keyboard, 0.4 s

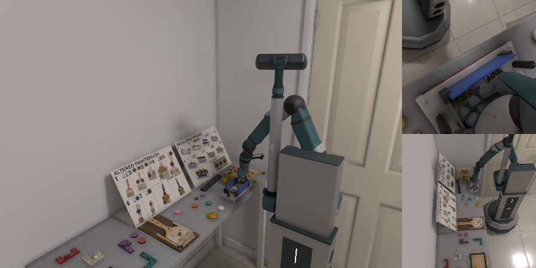R 228 805 1495, 8 72 69, -44 65 -62, 15, tips 15 32 124, 24 62 125, 7 62 125. Base. Camera 870, -1 33 94, 100 3 0

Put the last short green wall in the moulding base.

> d3 r45 w10 e9 j3 z4
